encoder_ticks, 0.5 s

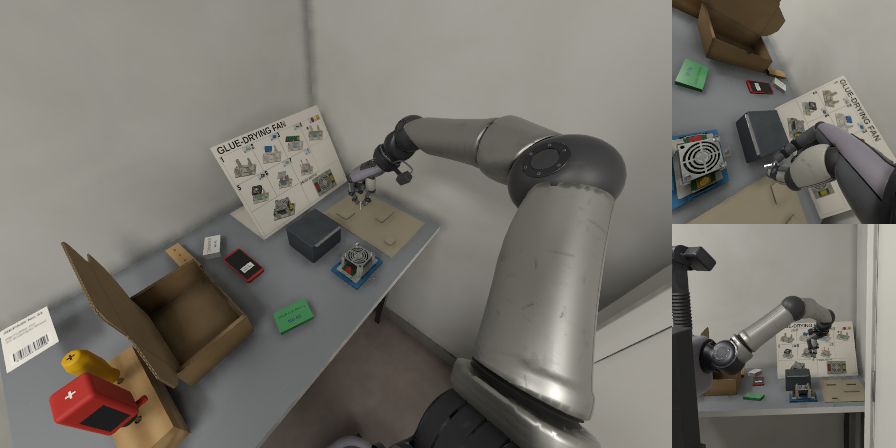R joints 145 43 6 74 -6 -56 -71, 541 -326 189, -3 -3 -100, 66 75 -4, 0, tips 12 30 105, 13 48 105, 6 37 61, -8 34 54. Torso joints 718. Base. Head -27 44. Camera 124 -40 595, 64 -33 -70, -46 -89 0
3696,2536,2119,2887,1980,1416,1235,0,12,30,105,13,48,105,6,37,61,-8,34,54,718,0,0,2048,1737,2550

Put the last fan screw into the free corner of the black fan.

3635,2597,2191,2961,1896,1284,926,1,13,32,104,13,46,105,6,36,60,-8,34,54,718,0,0,2048,1737,2550
